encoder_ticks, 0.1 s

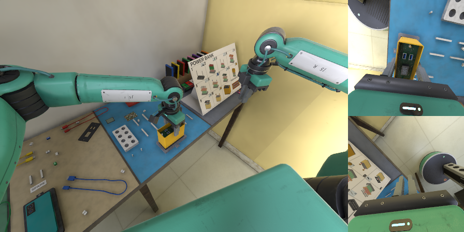R joints 105 83 -91 120 -81 102 -43, 437 -437 212, 0 0 -100, -99 14 0, 11. L joints 98 -1 -102 94 -83 77 24, 475 -138 90, 0 0 -100, 93 37 0, 54. Torso joints 590. Base. Camera 130 -29 559, 65 -23 -73, -33 -94 0
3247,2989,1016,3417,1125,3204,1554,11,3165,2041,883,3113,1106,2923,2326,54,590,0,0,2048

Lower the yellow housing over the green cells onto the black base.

3247,2989,1016,3418,1125,3204,1554,11,3164,2044,883,3117,1101,2916,2323,48,590,0,0,2048
